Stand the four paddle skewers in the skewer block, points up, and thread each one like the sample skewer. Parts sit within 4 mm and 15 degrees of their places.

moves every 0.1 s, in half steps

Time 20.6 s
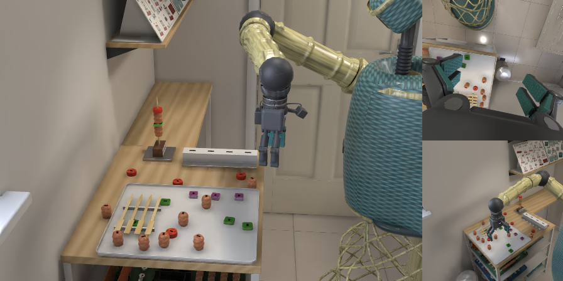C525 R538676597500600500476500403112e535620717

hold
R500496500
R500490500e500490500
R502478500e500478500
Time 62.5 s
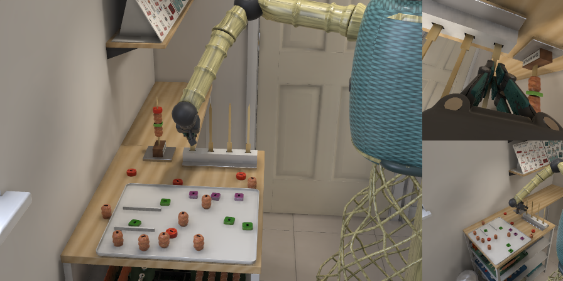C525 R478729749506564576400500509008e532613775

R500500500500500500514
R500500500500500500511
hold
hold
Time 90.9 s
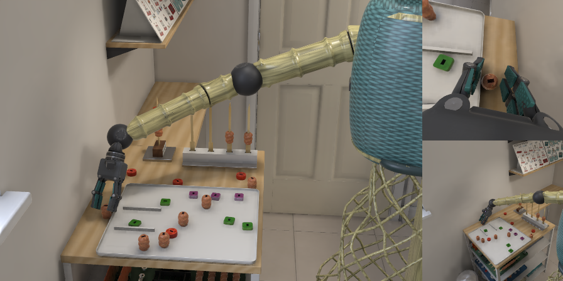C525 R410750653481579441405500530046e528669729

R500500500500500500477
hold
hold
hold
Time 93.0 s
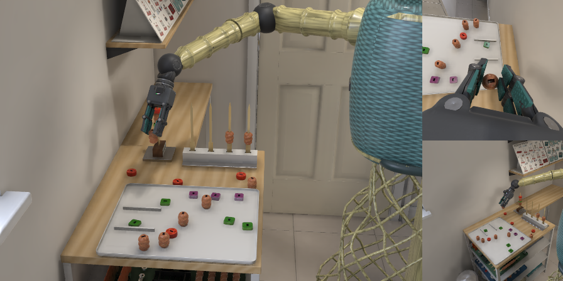C525 R449700698475579444408499539032e552632807

R568450576500502498500
R570456577500502498500
R570460579500504498500
R571464581
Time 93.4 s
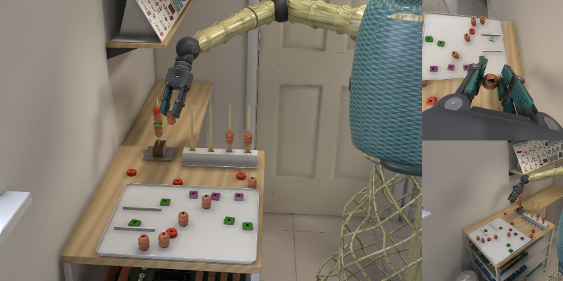C525 R464690714474579444409499542032e569626824

R573468581500502500500
R573474583500502500500
R575480583500504498500
R573486581
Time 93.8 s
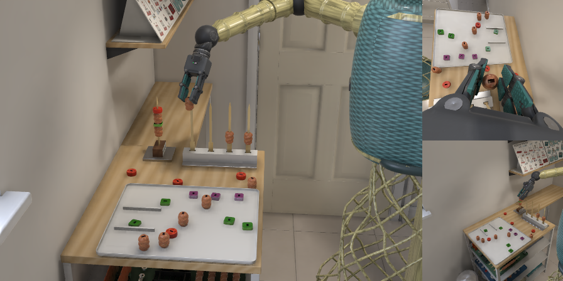C525 R479685732472578445411499545032e589623837

R568490576502502498500
R552494558
R535498539500502500500
R517500517
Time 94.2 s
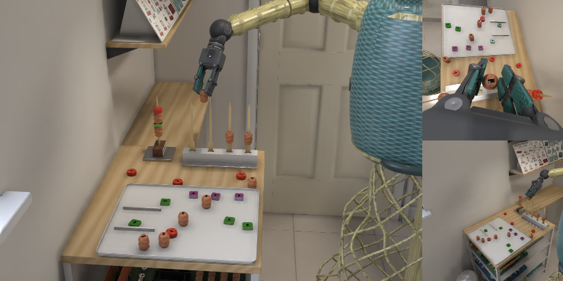C525 R491684746471579445411499546032e605622844

hold
hold
hold
R514502510
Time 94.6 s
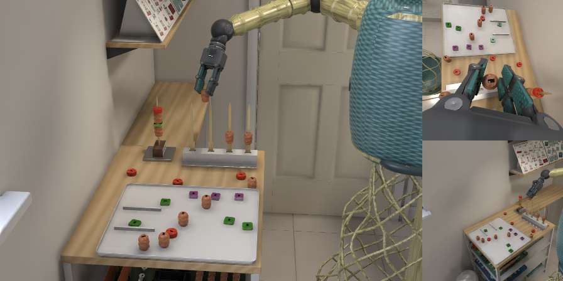C525 R491684746471579445411500546032e606622845

R528506522
R525512518500498500500
R515518508
R502526502
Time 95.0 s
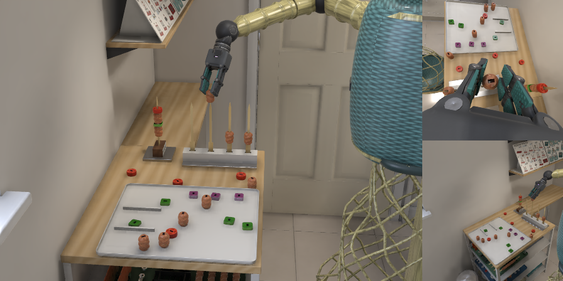C525 R496686750471579445411500546032e611624847

R498530498
R500538498e496518501
R502550500
R502566502
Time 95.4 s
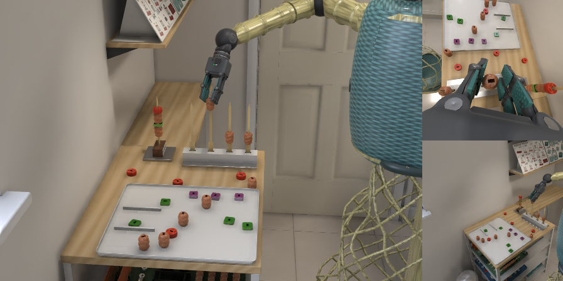C525 R496695750472579445411500545032e610627846

R498578502
R500588502
R500588502
R500584502e489534494
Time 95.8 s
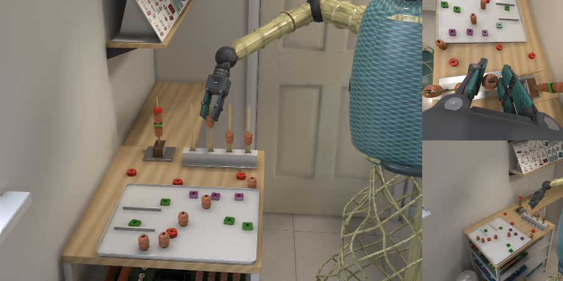C525 R496713751472579445411500545032e608633845

R500580502e493536495
R500564502
R502544502
R500520500
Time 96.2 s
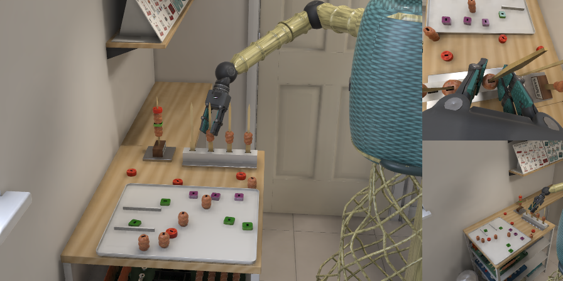C525 R496727751472579445411500545032e606639844

hold
hold
hold
hold
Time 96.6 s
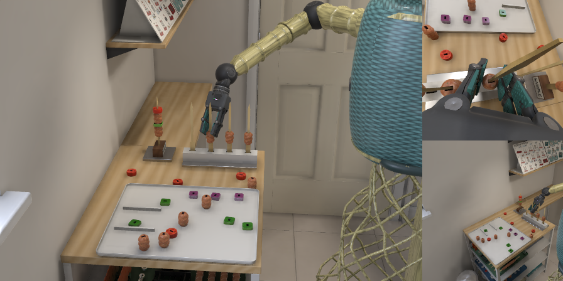C525 R496728751472579445411500546032e606639844

R502500500500500500515
R502500500500500500513
R500500498
hold
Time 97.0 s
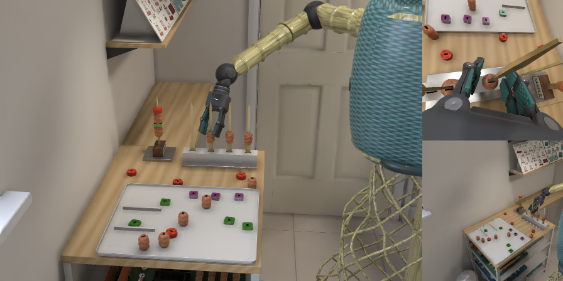C525 R496728751472579445411500546046e606640844

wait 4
R500498498
hold
hold
hold
R502468498
R502434498
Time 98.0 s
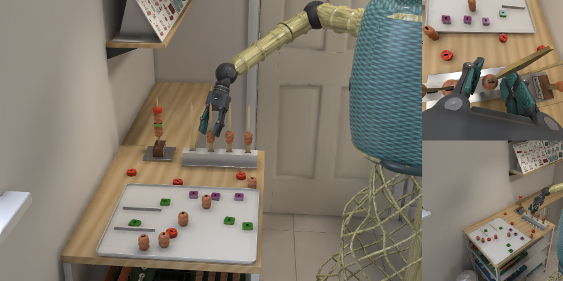C525 R496726751472579445411500545046e606638844

R499408492
R495400481
R484408456
R474426431500498498500
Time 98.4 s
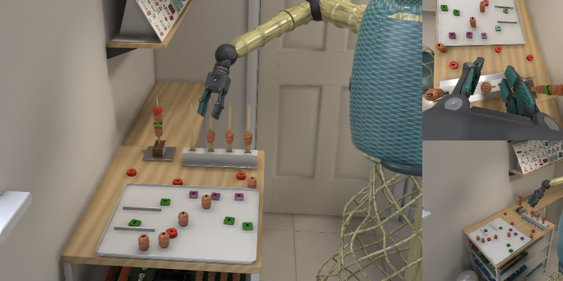C525 R495706747471579445411500546046e606630845

R466452410500492498500e428490472
R464476399500486500500
R464498395500486500500
R464508395500486500500
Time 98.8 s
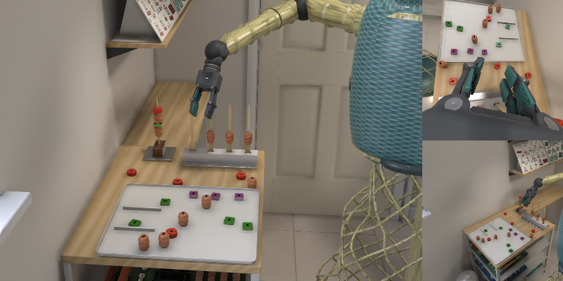C525 R487699726477579443408500538046e588629837

R464518397500486502500
R464522399500488502500
R464526399500490500500
R466530398500490500500
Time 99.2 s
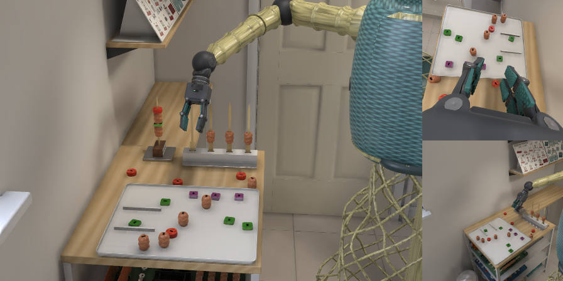C525 R480704704482579442404500529046e569631823

R467534400498490502500e425534432
R467536402498490502500
R467536402500490500500
R465534401500490500500
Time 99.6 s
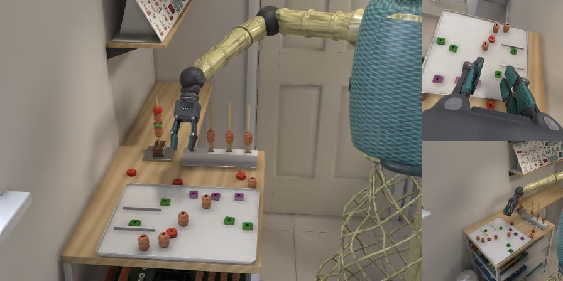C525 R473712682487579440402501521046e553637807

R465536401500490502500
R465536402500490502500
R465534402500490502500
R467536402500490500500
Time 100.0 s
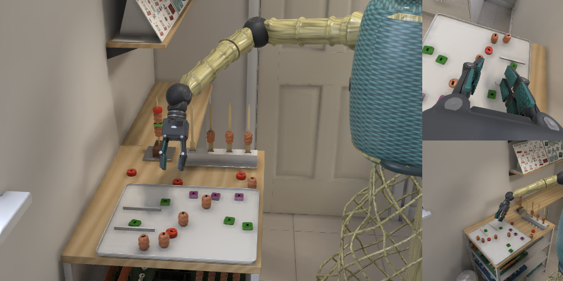C525 R465719661492579439401500513046e540644788

R467536402500490500500
R465536401500490502500
R465536401500490502500
R465536402500492502500
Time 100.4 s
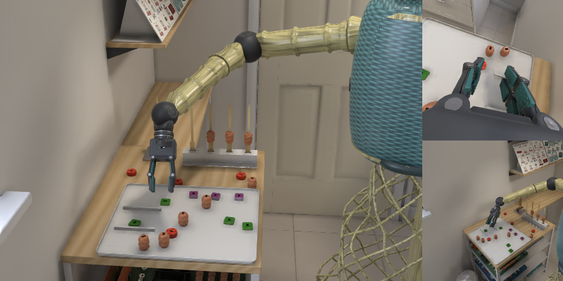C525 R458727639498579439400501504046e531652766

R465536402500492502500
R465536402500490502500
R466536406500490502500
R467532412500492502500
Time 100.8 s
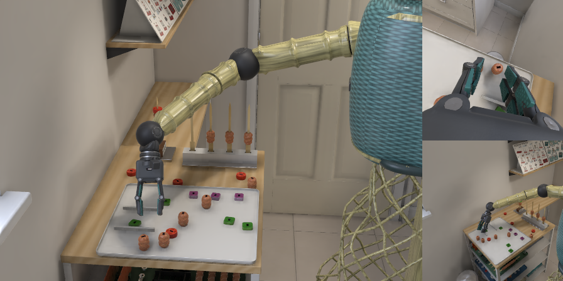C525 R450735618503579439400501496046e527660740

R474524433500494502500
R484516456
R491508481498500502500
hold
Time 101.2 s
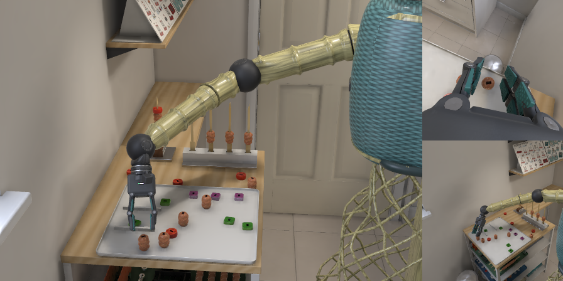C525 R447739607505579439400500493046e526664725

hold
hold
hold
hold
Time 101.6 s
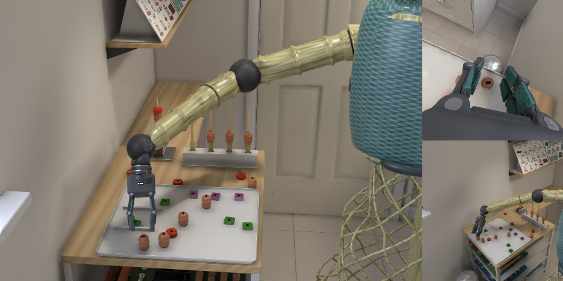C525 R447739607504579438400500493046e526664725

R500500502
hold
hold
R500500500
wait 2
R500524500
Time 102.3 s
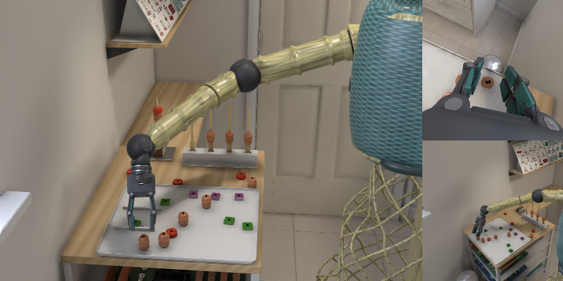C525 R446739608504579438400500493046e527664725

R502546500502500500500
R502550500
R500538500
R500520500
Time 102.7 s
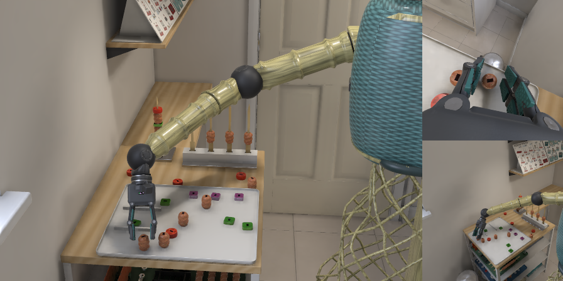C525 R446748608504579439400500493046e528669722

R502506500
hold
R500500500500500500477
hold
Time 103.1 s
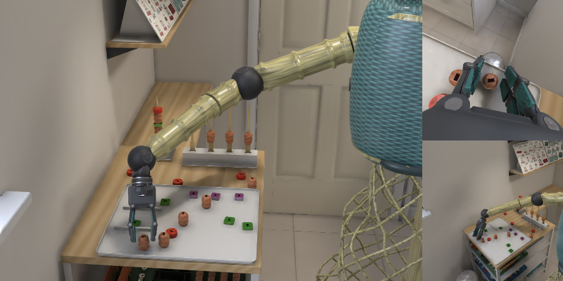C525 R447749608504579439400500493045e528670722

hold
hold
hold
hold
R504472513
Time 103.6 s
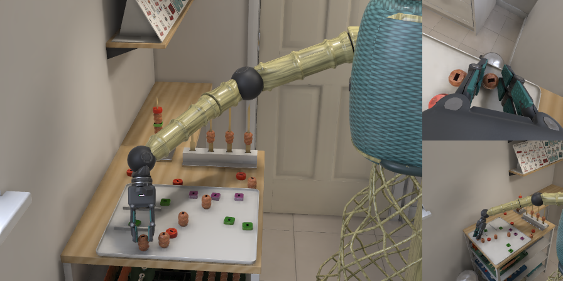C525 R447749608504579439400500493032e528670722

R508446533500502500500
R513436563500506500500
R518438584498510498500
R520438596498512498500
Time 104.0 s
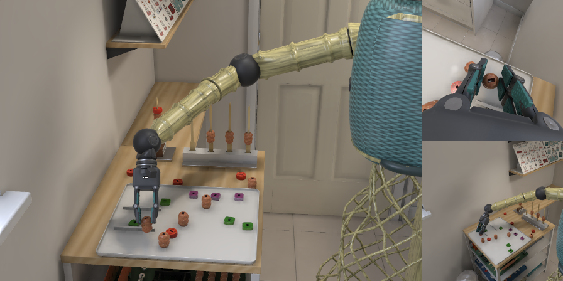C525 R449737619500579439400499499032e527662741

R523442598500510498500
R522444596500510498500
R522446596500510498500
R521446598500510498500e528448603
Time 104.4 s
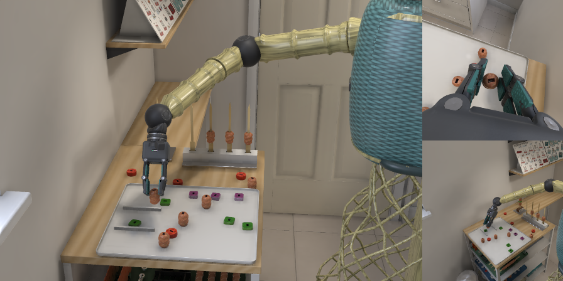C525 R454725640495579439400500507032e531652765

R523446600500510500500e534448602
R523446600500510500500
R523446600500510498500
R521448600500510498500
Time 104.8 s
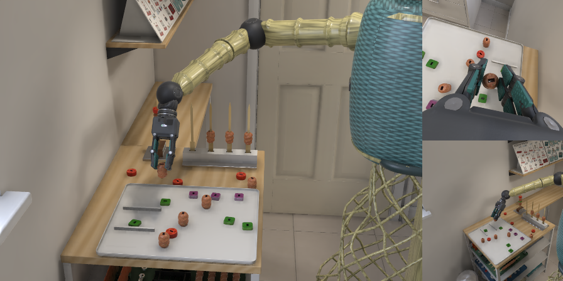C525 R458713661490579439401499515032e539642787

R521450600500510498500
R523450600500512498500
R523450600500512498500
R523452602502510500500
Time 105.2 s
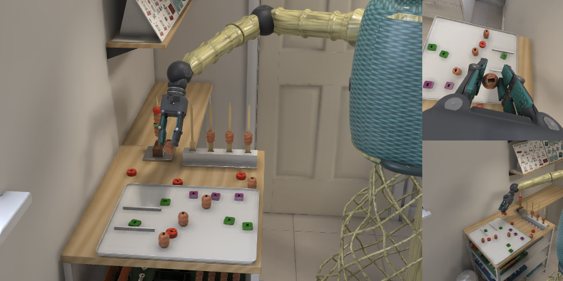C525 R463702683485579440403500524032e550634805

R523454602502510500500
R521456602500512498500
R522458604500512498500
R524462603500510498500
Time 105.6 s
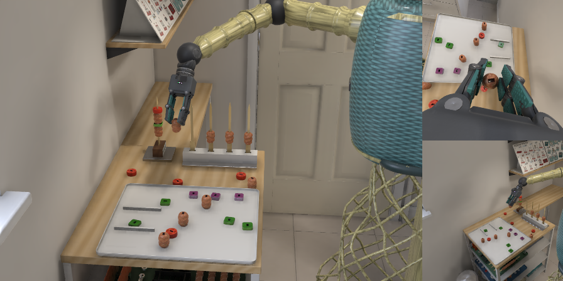C525 R468693705480579442405500532032e565627820

R524464605500510500500
R524468605500512500500
R522470606500512500500
R522478604500510498500e575498546
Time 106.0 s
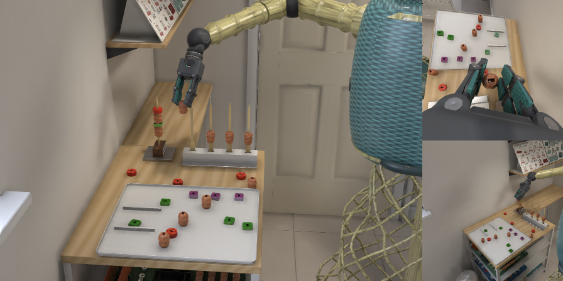C525 R473686728474579444409499540032e581624833

R521486598500510498500e570506541
R517492574500508500500
R512496549502506500500
R506500523
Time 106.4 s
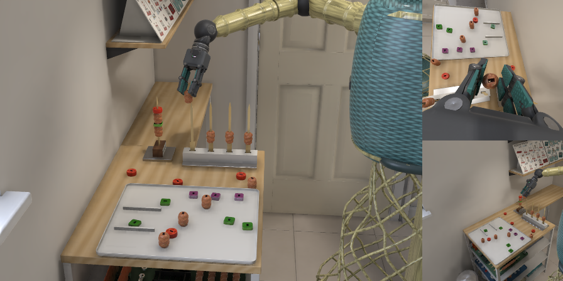C525 R476684745471579445411500546032e593624839

hold
R500500498
hold
hold
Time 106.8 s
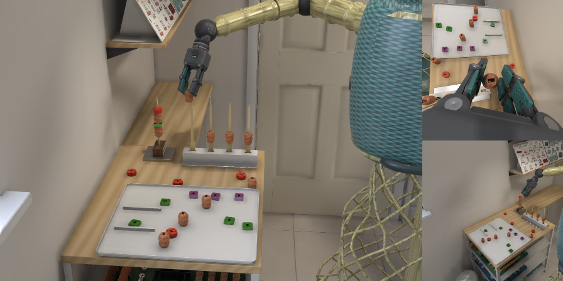C525 R477684746472579446411500546032e594624840

hold
hold
R499498496
hold
R502500498
